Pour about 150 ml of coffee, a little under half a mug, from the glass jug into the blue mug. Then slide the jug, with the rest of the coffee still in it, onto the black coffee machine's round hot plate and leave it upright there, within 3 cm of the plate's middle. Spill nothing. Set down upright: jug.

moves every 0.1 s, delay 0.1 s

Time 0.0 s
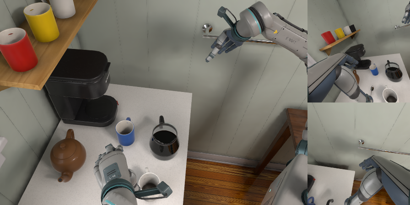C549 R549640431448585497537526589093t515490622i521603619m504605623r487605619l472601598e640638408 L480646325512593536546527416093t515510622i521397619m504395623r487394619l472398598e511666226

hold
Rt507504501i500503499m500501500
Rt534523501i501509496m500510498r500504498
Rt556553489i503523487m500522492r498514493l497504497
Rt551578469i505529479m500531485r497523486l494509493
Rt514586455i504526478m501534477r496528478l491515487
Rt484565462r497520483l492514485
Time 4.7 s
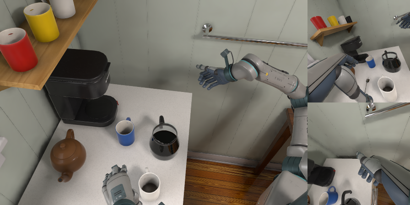C549 R538678429415549481508548588000t559598579i522553595m505555599r488551595l471549585e651691418 L480675325512593536546527416093t515510622i521397619m504395623r487394619l472398598e511695226

R475516504501496518500t496501499i499497497m500497497r501498497l500499499
R472518506502495518500t497501500i499498497m500498497r501498498
R469519506503495518500t498501500m500498497r500498498
R467520506504494518500t507497502i500500501m500499501r500498499l501496496
R465521506505493517500r500499500
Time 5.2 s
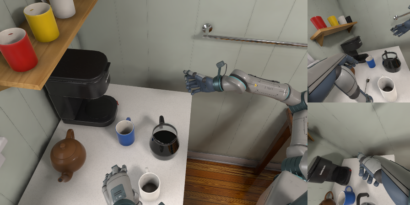C549 R523686431406520474484543589000t555600578i521550591m505551594r488547591l471548584e652700420 L480675325512593536546527416093t515510622i521397619m504395623r487394619l472398598e511695226

R463523505506491516500t508497501
R463523503507490514500t504498501
R464523500507489513500
R465522498507488512500
R468522495507486510500
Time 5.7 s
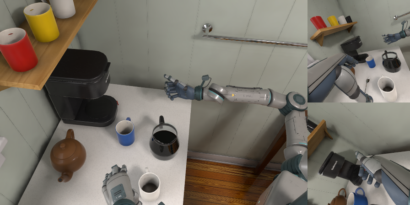C549 R503697432410498456457525587000t564596580i522550592m505551596r488546592l472544581e641705424 L480675325512593536546527416093t515510622i521397619m504395623r487394619l472398598e511695226

R470521493507485509500
R475518492506485508500
R479516490506484506500
R485514488506484505500
R488514486505483504500
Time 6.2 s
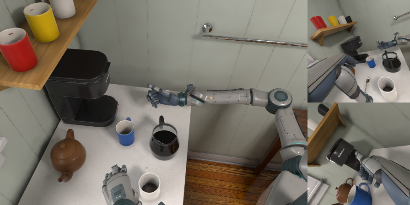C549 R490707426428493431431508572000t564596580i522550592m505550596r488546592l472544581e624697423 L480675325512593536547527416093t515510622i521397619m504395623r487394619l472398598e511695226

R492514485504482503500
R494512484503482502500
R498511484502482501500
R501510484502481501500
R504508485502481501500
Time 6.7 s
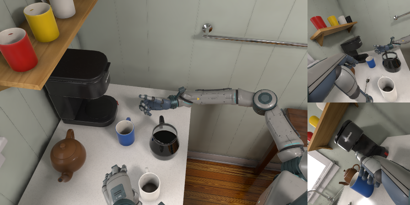C549 R488714417455495411411501545000t564596580i522550592m505550596r488546592l472544581e609699421 L480675325512593536546527416093t515510622i521397619m504395623r487394619l472398598e511695226

R506508486501482501500
R507507486500482501500
R508506487500482500500
R509505489500484500500r499500500
R508504492500488500500
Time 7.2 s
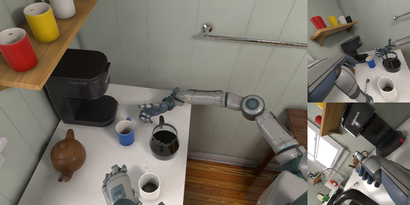C549 R493718409487496401401500513000t564596580i522550592m505550596r488546592l472544581e599705417 L480675325512593536546527416093t515510622i521397619m504395623r487394619l472398598e511695226

R507503495499491500500m501499500
R505502496499493500500
R502501498
hold
Rm502498498r499504502
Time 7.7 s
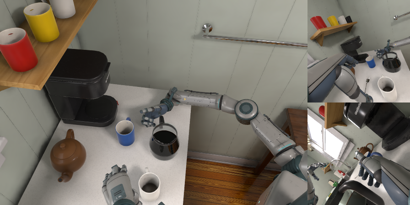C549 R496719407500495400400501500000t564596580i522550592m505551598r488542589l472544581e596707416 L480675325512593536546527416093t515510622i521397619m504395623r487394619l472398598e511695226

hold
R501500500r499503502
R506500497500498500500m502498498r498503502
R512500494500495500500
R516500494500495500500m503498498
R519499496500496500500
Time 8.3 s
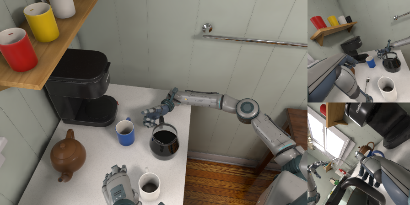C549 R499719405504495400400501496000t564596580i522550592m505549597r487540588l472544581e599706418 L480675325512593536546527416093t515510622i521397619m504395623r487394619l472398598e511695226

R519499497500496500500r497503502
R516500498501496501500r498504502
R509501499m503499499r497504502
hold
Rm503499499r497504502
